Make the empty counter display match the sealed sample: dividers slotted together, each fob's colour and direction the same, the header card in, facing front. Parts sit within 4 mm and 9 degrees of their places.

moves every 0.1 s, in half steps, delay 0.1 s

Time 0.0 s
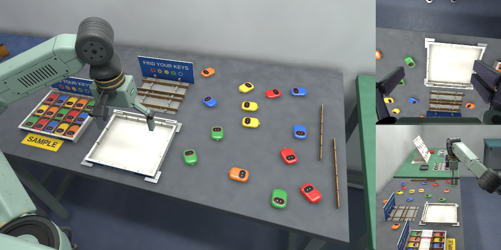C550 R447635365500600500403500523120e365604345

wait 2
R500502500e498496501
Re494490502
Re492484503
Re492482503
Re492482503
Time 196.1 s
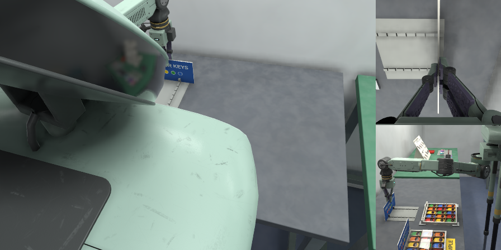C550 R464661467500600501531499595001e425601385

R500468500
R502482499
R502494499
R500500500
hold
R499500498
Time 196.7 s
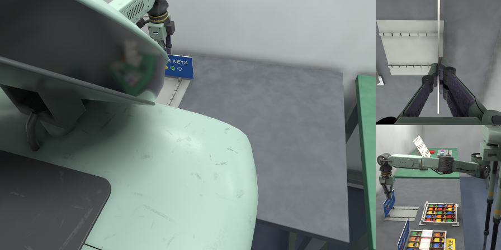C550 R464656467500600501531499595001e426599385

R499498489
R496496475
R491494451
R487492430497502499500e441496458
R484490414496500497500e429504448
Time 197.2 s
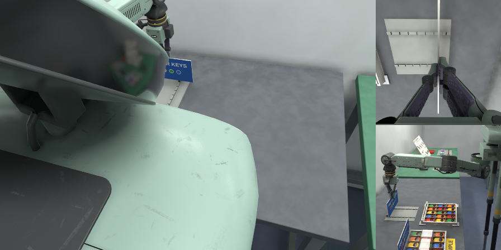C550 R462655460500600501531499595001e421596381

R481490404496500497500e429496439
R480490398496500497500e429502435
R483490399496500497500e433518438
R483494399496500497500
R481498400496502497500
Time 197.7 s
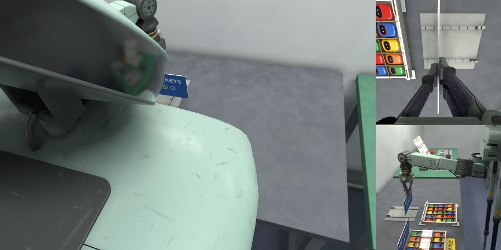C550 R458653434502600500532499595001e402597365

R483498403496502497500
R483500408496500497500
R486500427496500497500
R492500448
R495500473
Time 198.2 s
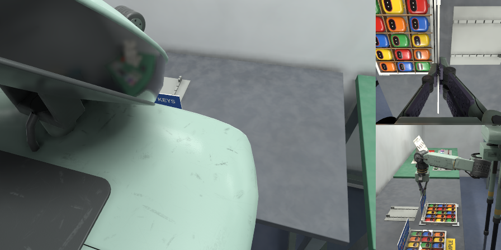C550 R454653412504600499532499595001e391597347

R497502490
hold
hold
hold
R500506500
R500510500
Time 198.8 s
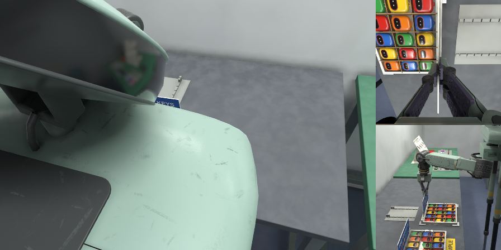C550 R453653410504600498532500595001e389597344

R501512502
R500508504
R496506506
R491502509
R482500509
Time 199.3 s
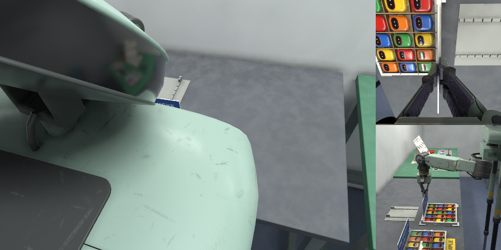C550 R453655410504600498532500595001e389598345

R476500510
R471500510
R471500510
R475502508501498502500
R483504506
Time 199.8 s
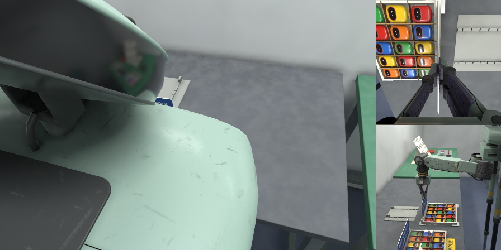C550 R447655413504600498532500595001e388599343

R493506504501498502500
R501506502502498504500
R504508498
R504508498502500504500
hold
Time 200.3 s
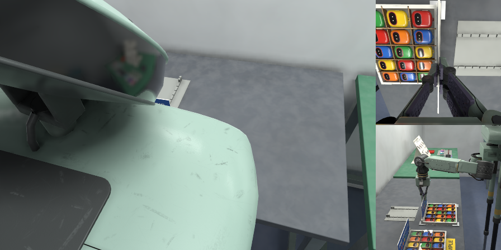C550 R445657414502600499531500595001e388599343

R502502499
hold
hold
R502506499501500502500
R501510497
R502514499501500502500
